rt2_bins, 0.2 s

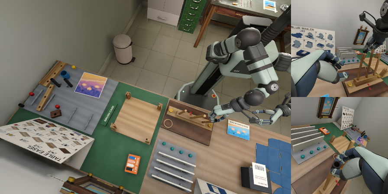R 518 -235 264, 29 6 -96, 2 -100 -6, 15, tips 12 25 104, 20 52 105, 4 53 105, -8 36 47. L 460 -19 262, -16 -86 -49, -98 20 -2, 20, tips 12 -23 105, 18 -55 105, 4 -55 105, -10 -56 102. Base. Camera 764 -593 962, -42 -3 -91, -14 99 3

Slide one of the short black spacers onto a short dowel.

0 130 131 126 127 130 128 253 128 128 128 128 128 128 128 128 128 128 128 128 128 128 128 128 128 128 194 128 128 128 128 128 128 128 128 128 128 128 128 128 128 128
